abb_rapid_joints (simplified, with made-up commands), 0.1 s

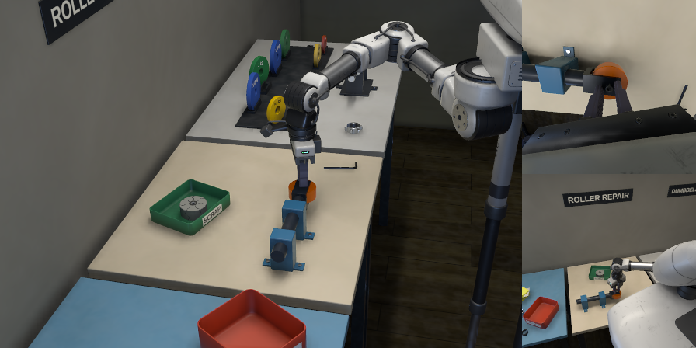R joints 72 98 -91 123 -84 84 44, 638 -73 101, 0 0 -100, 11 -99 0, 21. Torso joints 672. Base. Camera 674 1361 984, 4 -86 -52, -100 -2 -5
MoveAbsJ [72.2,98.3,-90.9,123.3,-83.7,84.5,44.4], v10, fine, tool0;
g_MoveTo 20.7;
Set_torso [672.1];
Set_base [0.0,0.0,0.0];

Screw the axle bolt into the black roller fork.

MoveAbsJ [72.2,97.3,-90.2,123.6,-84.7,85.7,15.4], v40, fine, tool0;
